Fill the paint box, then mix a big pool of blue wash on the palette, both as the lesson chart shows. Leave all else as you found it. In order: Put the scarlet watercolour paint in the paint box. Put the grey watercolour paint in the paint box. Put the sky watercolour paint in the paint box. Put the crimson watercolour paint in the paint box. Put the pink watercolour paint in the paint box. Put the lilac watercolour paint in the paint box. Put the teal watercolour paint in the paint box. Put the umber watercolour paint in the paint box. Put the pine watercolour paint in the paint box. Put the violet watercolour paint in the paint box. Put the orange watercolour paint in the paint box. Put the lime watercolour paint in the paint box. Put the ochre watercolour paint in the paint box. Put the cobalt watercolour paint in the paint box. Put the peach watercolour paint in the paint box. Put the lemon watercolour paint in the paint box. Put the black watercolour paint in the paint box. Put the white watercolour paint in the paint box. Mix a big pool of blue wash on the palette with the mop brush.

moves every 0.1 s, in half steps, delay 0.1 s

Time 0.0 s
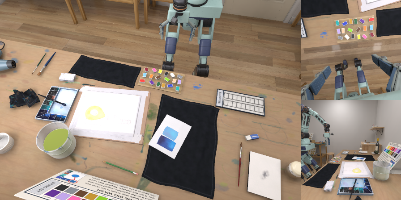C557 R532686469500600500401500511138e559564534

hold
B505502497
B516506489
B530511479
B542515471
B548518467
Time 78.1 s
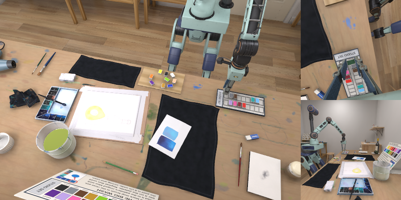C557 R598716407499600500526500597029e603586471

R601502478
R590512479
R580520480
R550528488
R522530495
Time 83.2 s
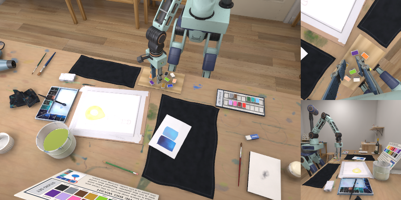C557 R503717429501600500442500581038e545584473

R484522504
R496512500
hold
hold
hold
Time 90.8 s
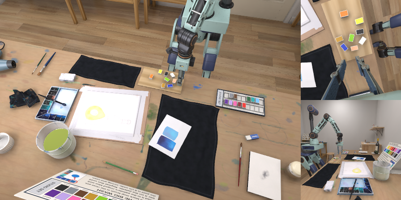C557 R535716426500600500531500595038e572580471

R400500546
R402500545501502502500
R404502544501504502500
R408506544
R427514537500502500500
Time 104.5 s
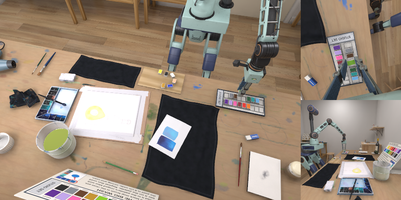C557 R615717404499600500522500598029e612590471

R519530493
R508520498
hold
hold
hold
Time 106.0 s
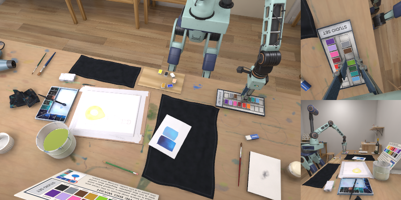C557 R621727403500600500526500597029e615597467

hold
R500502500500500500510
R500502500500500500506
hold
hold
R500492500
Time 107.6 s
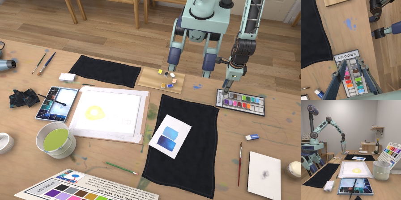C557 R591716409500600499525501597035e600584471

R401500521
R401500521
R403500522
R401500521501498502500
R399500522
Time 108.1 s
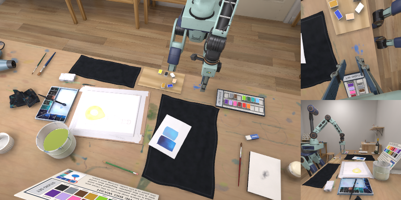C557 R564716415500600499524501597038e585581470

R402500523
R403500522
R401500521
R399500522500498500500
R405504521
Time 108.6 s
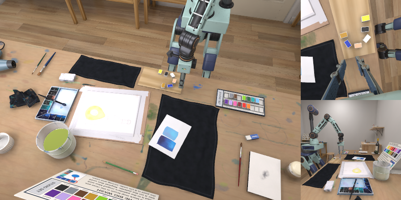C557 R536716421500600500523500597038e571581469

R412508520
R431514515
R460522509
R484522504
hold
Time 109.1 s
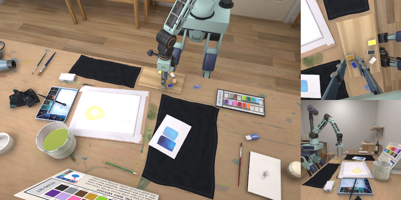C557 R515720426501600500522500598038e558585467

hold
hold
hold
R498510501
R497518499
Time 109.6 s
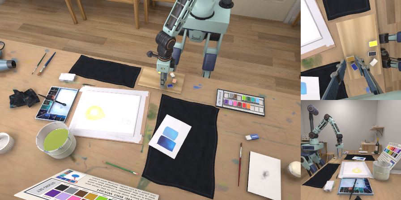C557 R515721426500600500522500598038e558586466

R499522498
R502520499
R502514499
R500510500
hold
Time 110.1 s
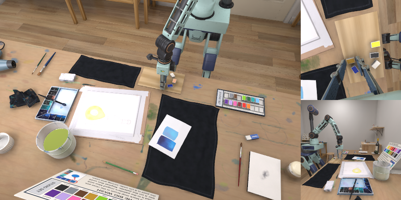C557 R515726426500600500522500598038e556589464

R500502500
R500500500500500500481
hold
hold
hold
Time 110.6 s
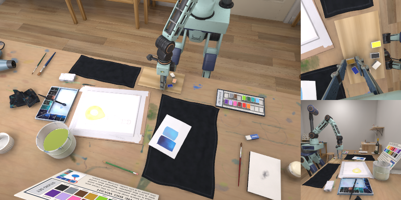C557 R515727426500600500522500598031e556589464

R500498500
R500484500
R506466499
R532454493
R563452486
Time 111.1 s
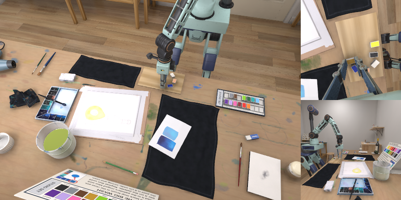C557 R515723425500600500522500598029e557587466

R587468481
R601490478
R605502478502502499500
R606500475
R605500476
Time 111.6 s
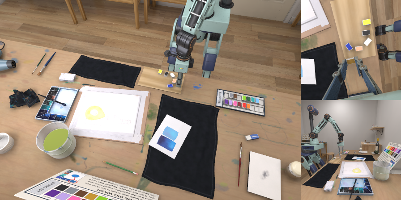C557 R539716420500600500523500597029e572581469

R605500476500502500500
R607500477
R607500477
R605500478
R605500476
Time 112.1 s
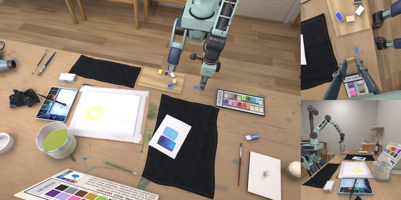C557 R568716414499600500524500597029e588581470

R605500476499502498500
R606500475
R605500478e559520502
R605502478e559524502
R597510478500502500500e547528496
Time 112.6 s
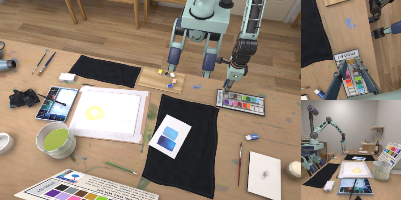C557 R597716408500600500525500597029e604586471

R584520480
R555530488
R527532495
R508518498
hold
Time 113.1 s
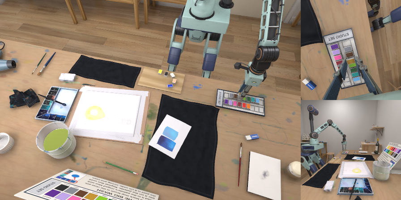C557 R616722404499600500526500597029e613593469

hold
hold
R500506500
R500510500
R500512500
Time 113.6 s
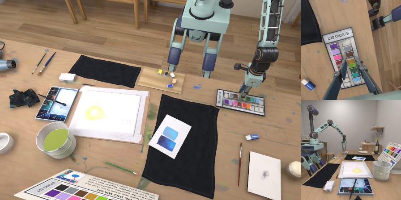C557 R616723404500600500526500597029e613594469

R500512500
R500512500
R500510500
R500506500
R500504500
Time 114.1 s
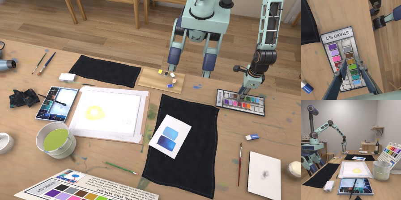C557 R616726404500600500526500597029e614595467

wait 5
R501502502
hold
hold
R501502502500500500510
R501502502500500500506
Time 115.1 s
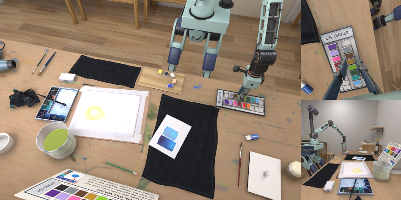C557 R616727404500600500526500597029e614595467

hold
hold
R499490498
R497476499
R488460504500498500500
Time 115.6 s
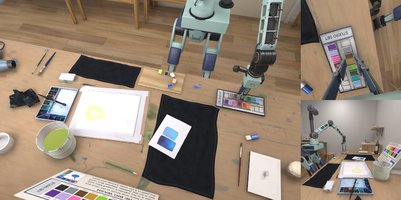C557 R616726404500600500526500597035e614595467

R471452508500494500500
R462460508500486500500
R465478506500474500500
R463494507501466502500
R452500511501464502500
